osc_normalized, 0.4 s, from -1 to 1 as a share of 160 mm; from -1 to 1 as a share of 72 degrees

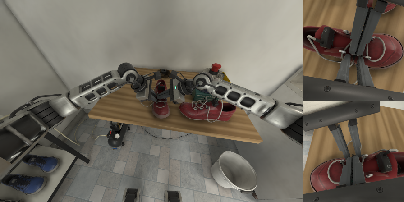R 505 -23 83, 25 73 -64, 94 -2 35, 2. L 510 7 71, 31 -47 -83, -93 2 -36, 15. Base. Camera 121 4 431, 71 3 -71, 5 -100 0

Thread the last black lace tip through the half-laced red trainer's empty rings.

[-0.005, -0.035, 0.014, 0.000, 0.000, 0.000, 1.00, -0.014, 0.012, 0.047, -0.006, 0.007, -0.006, 0.73, 0.000, 0.000, 0.000]
